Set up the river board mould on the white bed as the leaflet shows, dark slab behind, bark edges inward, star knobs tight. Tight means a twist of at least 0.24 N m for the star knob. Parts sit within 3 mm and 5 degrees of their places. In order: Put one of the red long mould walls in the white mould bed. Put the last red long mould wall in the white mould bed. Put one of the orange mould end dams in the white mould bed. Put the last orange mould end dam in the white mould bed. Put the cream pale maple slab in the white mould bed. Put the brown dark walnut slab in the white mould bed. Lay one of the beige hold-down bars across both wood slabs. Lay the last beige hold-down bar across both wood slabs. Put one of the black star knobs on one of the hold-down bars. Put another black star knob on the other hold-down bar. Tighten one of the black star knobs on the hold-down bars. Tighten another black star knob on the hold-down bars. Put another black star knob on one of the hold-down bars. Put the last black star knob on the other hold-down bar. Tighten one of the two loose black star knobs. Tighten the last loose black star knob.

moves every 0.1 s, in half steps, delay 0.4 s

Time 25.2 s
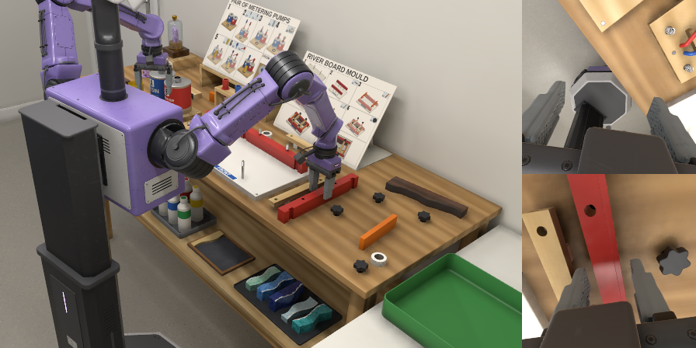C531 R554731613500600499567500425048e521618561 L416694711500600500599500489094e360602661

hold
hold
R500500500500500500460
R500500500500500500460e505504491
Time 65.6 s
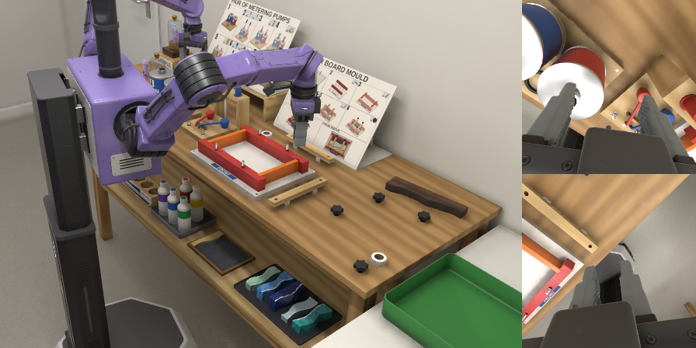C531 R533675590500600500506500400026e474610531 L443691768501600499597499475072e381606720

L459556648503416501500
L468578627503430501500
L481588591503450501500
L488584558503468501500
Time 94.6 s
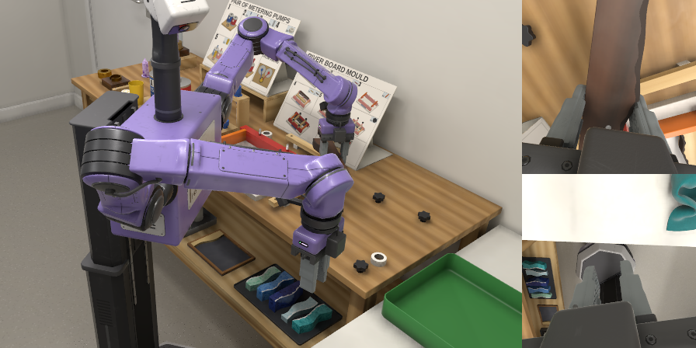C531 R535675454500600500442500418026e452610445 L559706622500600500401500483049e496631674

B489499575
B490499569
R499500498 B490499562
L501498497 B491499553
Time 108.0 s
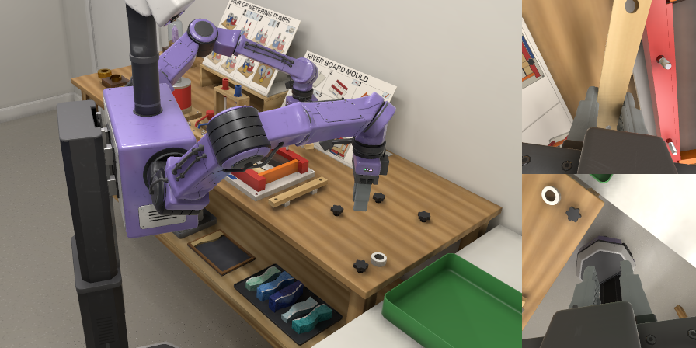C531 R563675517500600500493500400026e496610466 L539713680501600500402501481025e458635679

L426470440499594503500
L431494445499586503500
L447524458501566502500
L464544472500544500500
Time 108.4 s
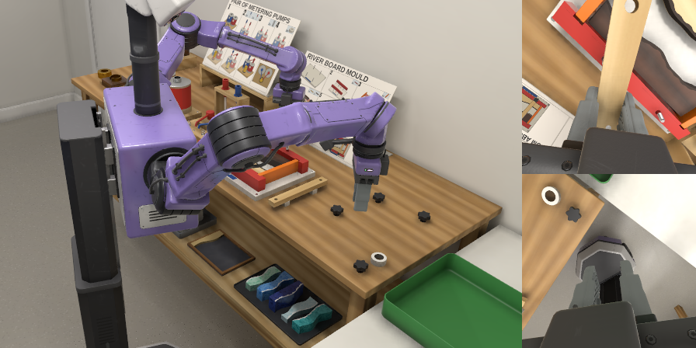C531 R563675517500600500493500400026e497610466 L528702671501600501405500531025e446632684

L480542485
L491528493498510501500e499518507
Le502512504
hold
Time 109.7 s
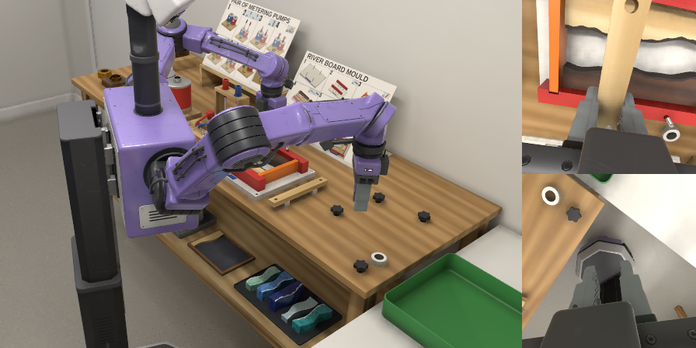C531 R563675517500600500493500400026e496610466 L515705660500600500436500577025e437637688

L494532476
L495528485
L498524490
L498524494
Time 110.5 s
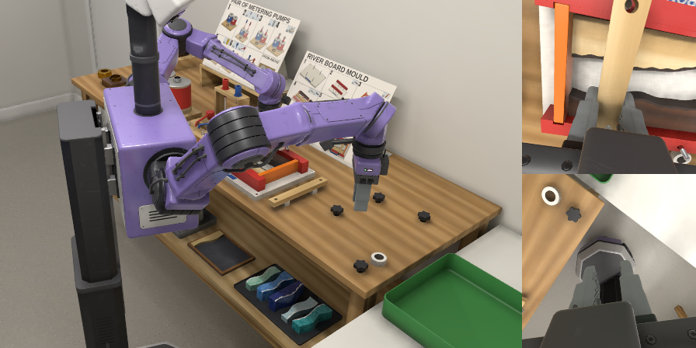C531 R563675517500600500493500400026e496610466 L513715651500600500436500577025e441638688

L500518500
L499514503
hold
L498504501
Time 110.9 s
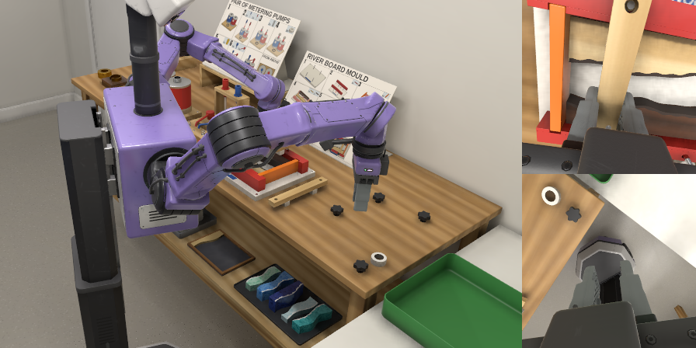C531 R563675517500600500493500400026e496610466 L513719651500600500436500577025e442639688

L497502499
L498502496
L500502496
L503500497
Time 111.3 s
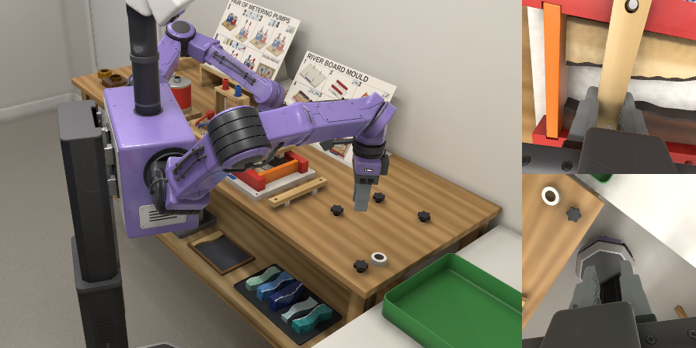C531 R563675517500600500493500400026e496610466 L513722651500600500436500577025e443640688

L504500500
hold
L503500503
L502500504
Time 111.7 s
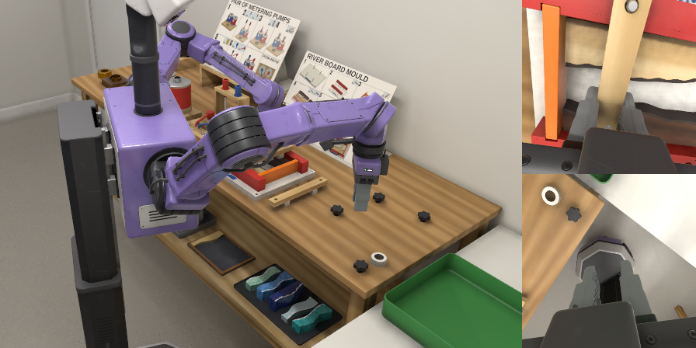C531 R563675517500600500493500400026e496610466 L513722651500600500436500577025e443640688

L501504502
L500508500e501508502
Le500512504
L500506500
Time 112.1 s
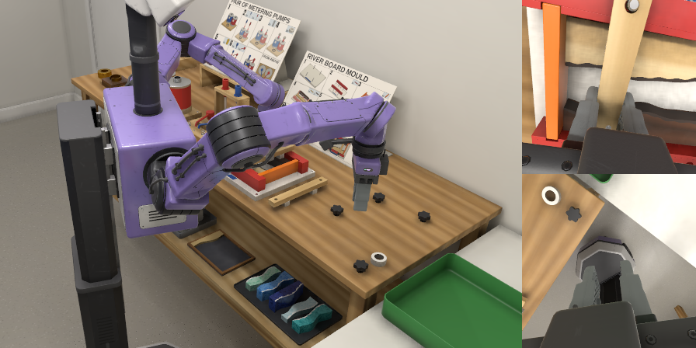C531 R563675517500600500493500400026e496610466 L513723651500600500436500577025e443640688

hold
hold
hold
L500502500500500500521
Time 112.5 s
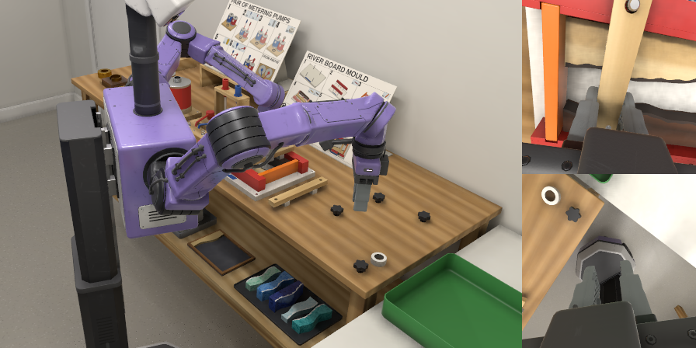C531 R563675517500600500493500400026e496610466 L513723651500600500436500577025e443640688

hold
hold
hold
L500494500
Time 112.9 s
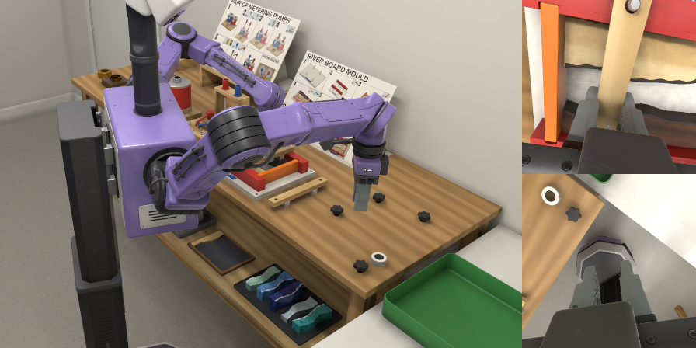C531 R563675517500600500493500400026e496610466 L513724651500600500436500577025e443641688

L499470498
L504442494
L520430472
L543434444
L570458411
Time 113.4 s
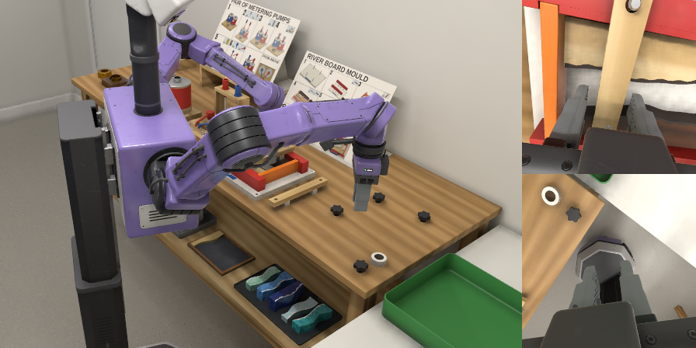C531 R563675517500600500493500400026e496610466 L513724651500600500436500577046e443641688

L590482385
L601506370e635480414
L602518367e632496408
L586522382e613508414
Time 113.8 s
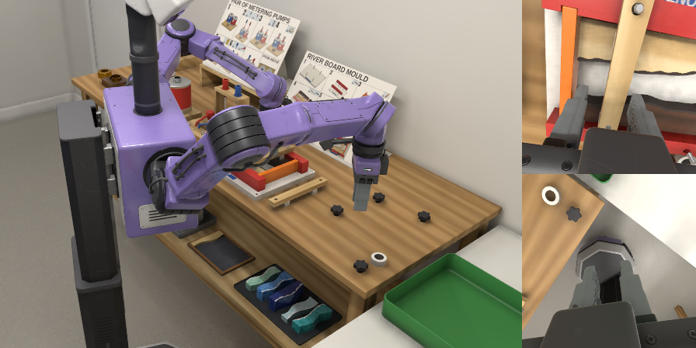C531 R562675517500600500493500400026e496610466 L515715648500600500436500577046e444637686

L568520405e585512430
L543514438
hold
L510504487
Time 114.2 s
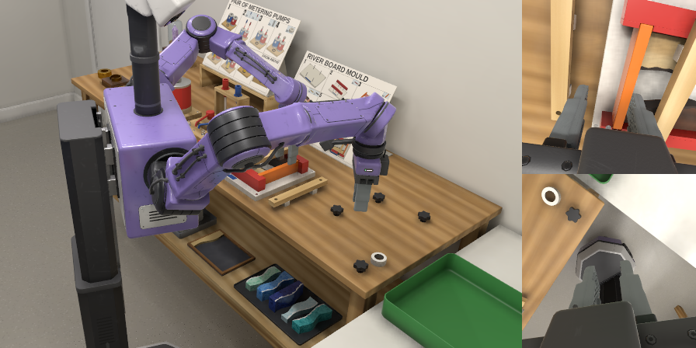C531 R563675517500600500493500400026e496610466 L529714631499600501436499577046e463632674

hold
hold
hold
L500524500
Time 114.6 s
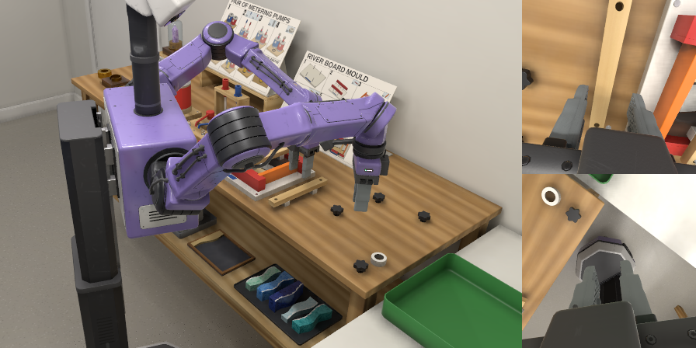C531 R563675516500600500493500400026e496610466 L538716619499600501436499577046e474633665

L500546500
L500560500
L501560502
L501560502
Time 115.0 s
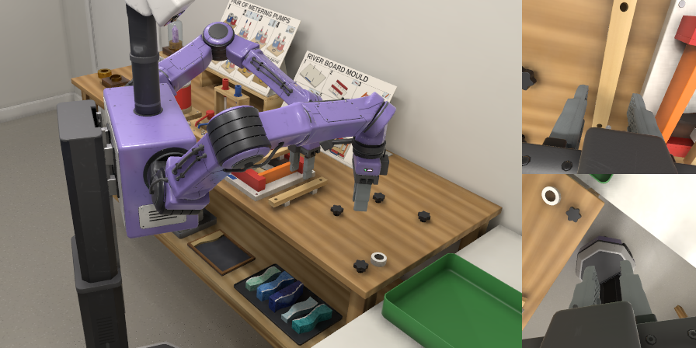C531 R563675517500600500493500400026e496610466 L538716618500600500436500577046e475633665

L500560500
L497556499
L500548500
L498532501
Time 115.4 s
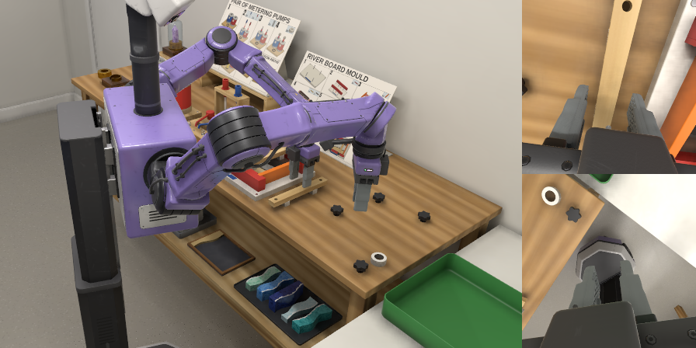C531 R563675517500600500493500400026e496610466 L539725618500600500436500577046e477636665

hold
hold
hold
L500500500
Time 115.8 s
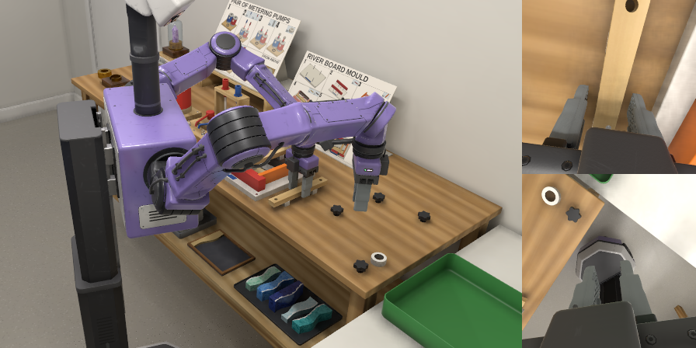C531 R563675517500600500493500400026e496610466 L539733618500600500436500577046e479640664

hold
L500500500500500500460
L500500500500500500460
L500500500500500500462
hold
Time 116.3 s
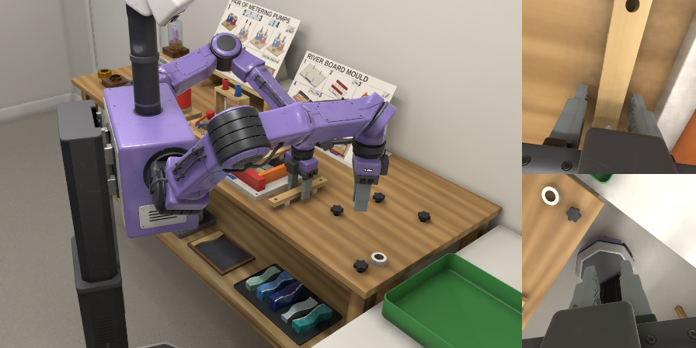C531 R563675517500600500493500400026e496610466 L538734618500600500436500577046e479641664

L500494500
L496472506e488492512
L490444513
L472416536
L451400558
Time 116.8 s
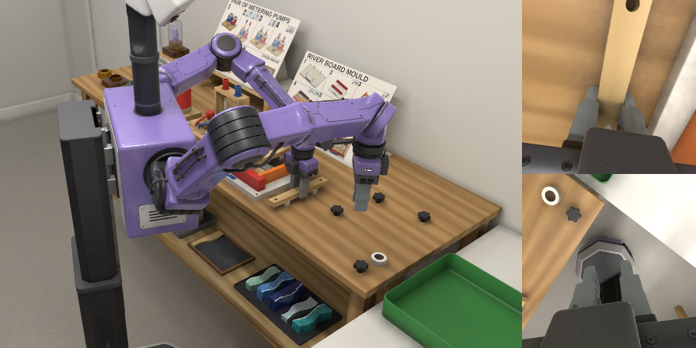C531 R563675517500600500493500400026e496610466 L538734618500600500436500577025e479641664

L429404587
L413416605e376472582
L403434618e363492585
L396448623e352510581
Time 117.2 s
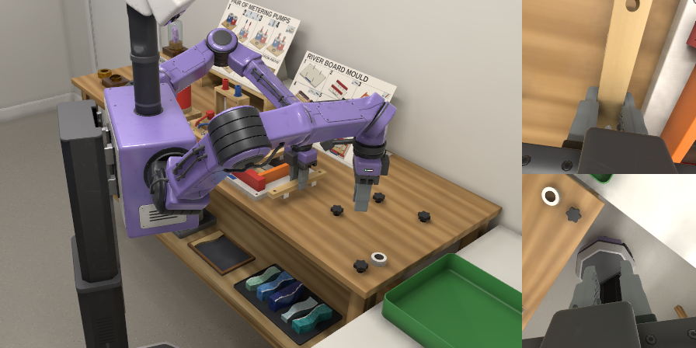C531 R563675517500600500493500400026e496610466 L537726621501600500436500577025e476638666

L393458627e347528575
L393466627
L392474629
L392482629
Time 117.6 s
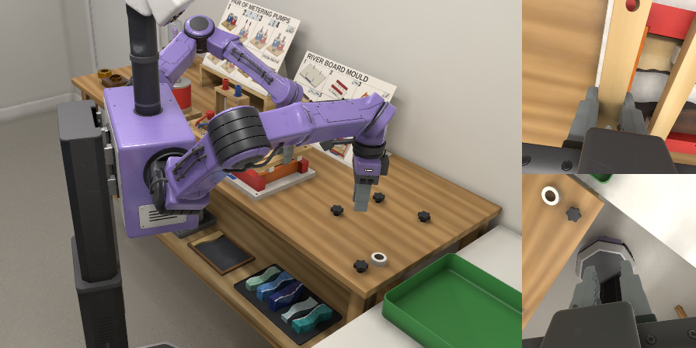C531 R563675517500600500493500400026e497610466 L524714637501600500436501577025e459633678

L393492627
L399502620
L416516597
L437528571
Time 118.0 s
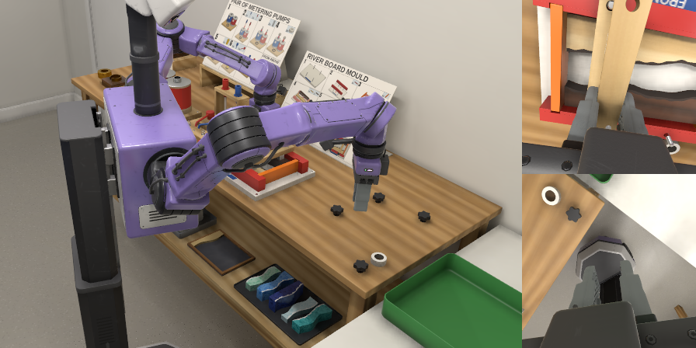C531 R563675517500600500493500400026e496610466 L508708656501600500436501577025e435638689

L462526543
L481518521
hold
hold
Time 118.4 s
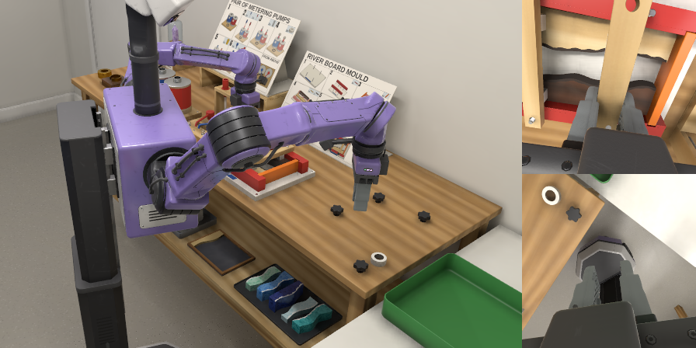C531 R563675517500600500493500400026e497610466 L494708674501600500436501577025e413654693

hold
hold
hold
L501516502
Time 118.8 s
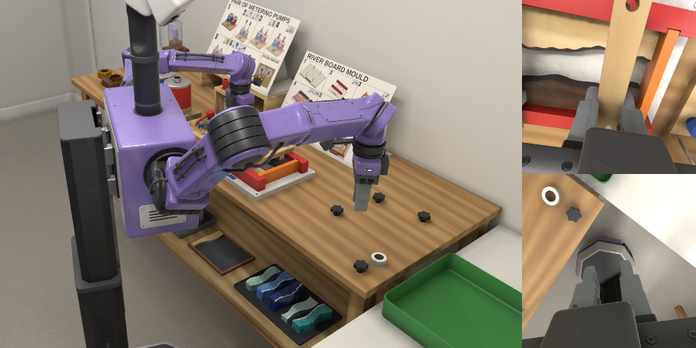C531 R563675517500600500493500400026e496610466 L490711678500600500436500577025e408662692

L501532502
L501540502
L500536500
L500532500
L499528498
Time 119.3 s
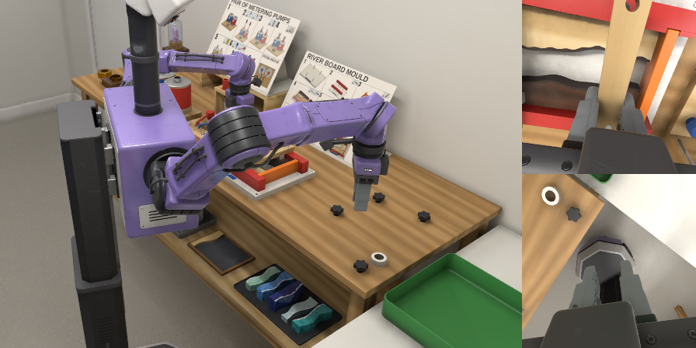C531 R563675517500600500493500400026e496610466 L490712678500600500436500577025e408662692

L500528500
L500524500
L501520502
L499514503
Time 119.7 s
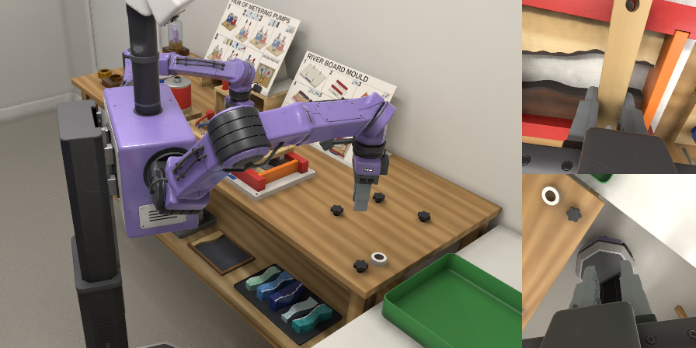C531 R563675517500600500493500400026e496610466 L490718678500600500436500577025e408663692

hold
L496504500
L497502497
hold
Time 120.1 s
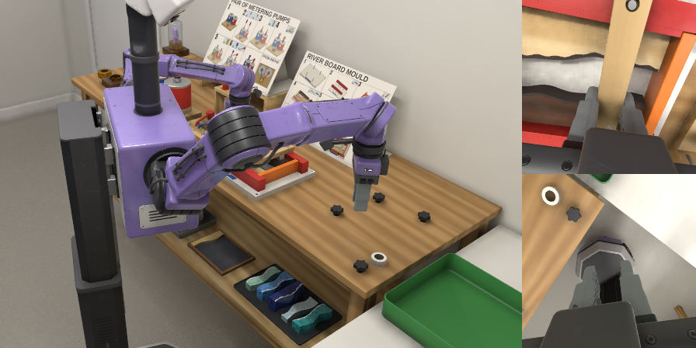C531 R563675517500600500493500400026e496610466 L490722678500600500436500577025e408663692

L500502496
L502502495
L503502497
L504502498
L501502502
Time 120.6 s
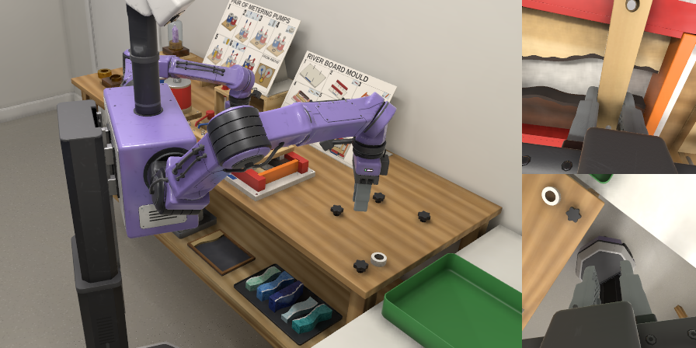C531 R563675517500600500493500400026e496610466 L490722678500600500436500577025e407663692

hold
L499504503
L498508501
hold
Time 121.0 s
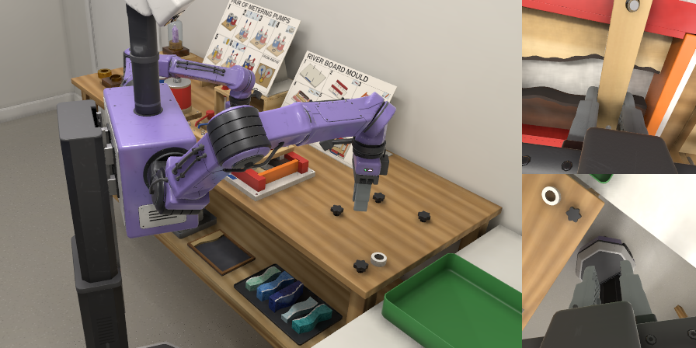C531 R563675517500600500493500400026e496610466 L490723678500600501436500577025e408663692

hold
L499502498
hold
hold
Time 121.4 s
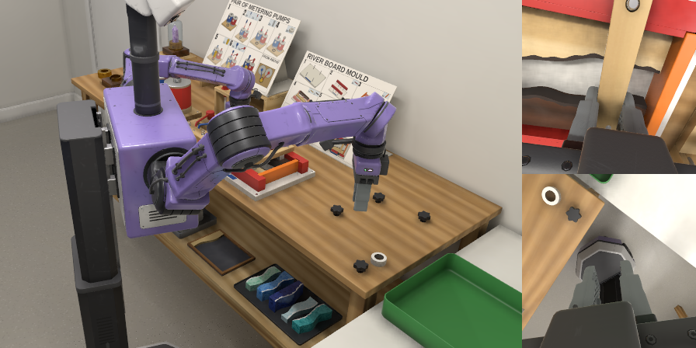C531 R563675517500600500493500400026e496610466 L490723678500600500436500577025e408663692

hold
L500500500498500501500
L500502500
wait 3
R500500500500500500530 L500502500498500501512
hold
hold
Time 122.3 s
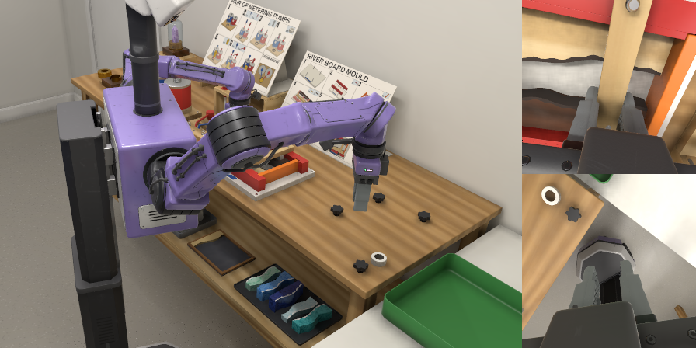C531 R563675517500600500493500400026e496610466 L490724678500600500436500577025e408663692

hold
R502514506500498500500 L501486497
R509536516500494500500 L506460498
R518570531500488500500 L521428493
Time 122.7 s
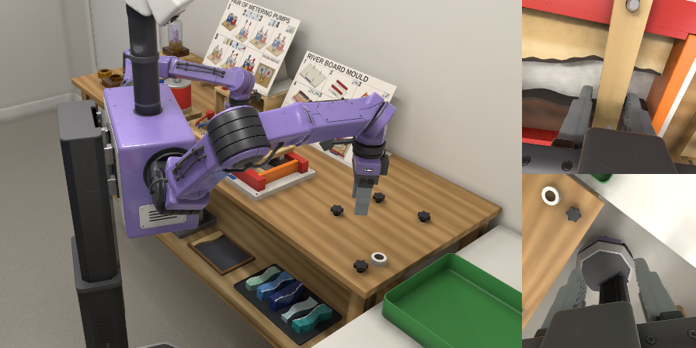C531 R563675517500600500493500400056e496610466 L490724678500600500436500577037e408663692

R526602545500480500500e562528523 L543398488500504500500
R533628556500476500500e577538532 L566384480500506500500
R537644560502472499500 L583380475500510500500
R538648562502472499500 L584392472500510500500
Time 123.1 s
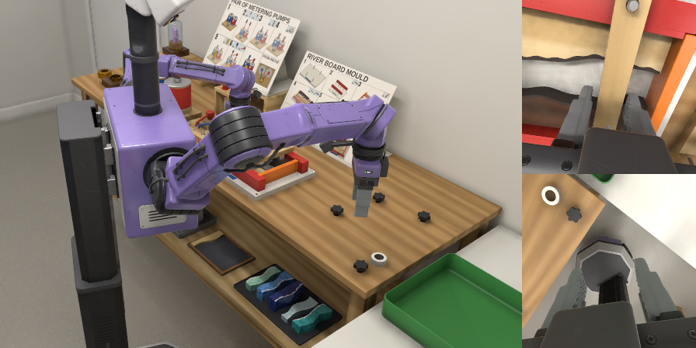C531 R563678518500600500494500400056e497610467 L491721678500600499436500577037e408663692

R535646561502472499500 L574412475
R531632556502474499500e575554553 L553438481e555444485
R523608549501478497500e560550544 L530464489
R518578536 L514484496500502500500
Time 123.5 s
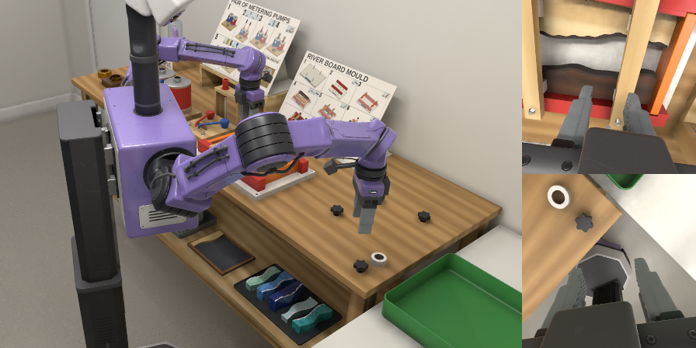C531 R568697526499600499506499400056e508614471 L500704675500600500438500579037e416650693

R510544522501492497500
hold
R502506504502498499500
hold
